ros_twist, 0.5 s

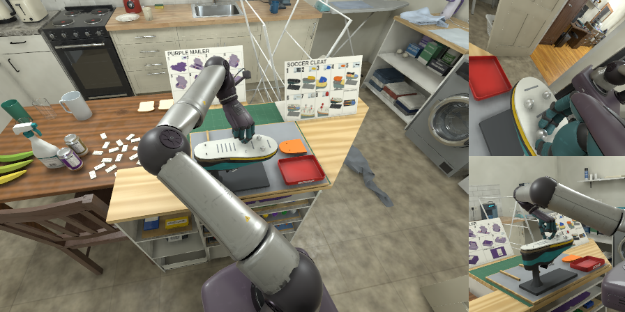R 522 -69 229, 0 0 -100, -93 -37 0, 14, tips 15 30 124, 23 60 125, 6 58 126, -10 40 66, -21 39 59. Base. Camera 17 130 753, 62 -21 -76, -31 -95 0

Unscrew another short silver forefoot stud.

twist: {linear: {x: 0.000, y: -0.001, z: 0.000}, angular: {x: 0.00, y: 0.00, z: 0.98}}
gripper: {position: 0.000}
thumb: {thumb_x: 0.002, thumb_y: 0.022, thumb_z: -0.006}
index: {index_x: -0.001, index_y: -0.011, index_z: -0.004}
middle: {middle_x: -0.001, middle_y: -0.008, middle_z: -0.004}
ring: {ring_x: 0.000, ring_y: 0.000, ring_z: -0.003}
little: {little_x: -0.001, little_y: 0.000, little_z: -0.003}
cmd_vel: {linear: {x: 0.000, y: 0.000}, angular: {z: 0.000}}
